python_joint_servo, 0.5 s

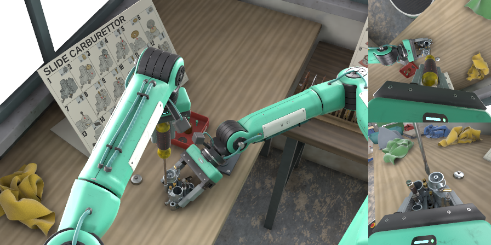R joints 65 52 -83 114 -89 25 -22, 561 -60 20, 28 84 -47, 95 -32 0, 75. L joints 106 11 -80 83 102 -101 -140, 575 -45 259, 5 -3 -100, 58 81 0, 31. Torso joints 505. Base. Camera 139 433 1053, 40 -51 -76, -79 -61 -1
right.servo_j([1.142, 0.900, -1.442, 1.993, -1.558, 0.431, -0.388])
right.gripper.move(0.075)
left.servo_j([1.845, 0.189, -1.402, 1.456, 1.772, -1.766, -2.449])
left.gripper.move(0.031)
torso.move(0.505)
base.move(0.000, 0.000, 0.000)

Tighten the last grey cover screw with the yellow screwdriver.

right.servo_j([1.143, 0.900, -1.444, 1.992, -1.561, 0.432, -0.385])
right.gripper.move(0.065)
left.servo_j([1.913, 0.165, -1.490, 1.430, 1.819, -1.761, -1.493])
left.gripper.move(0.000)
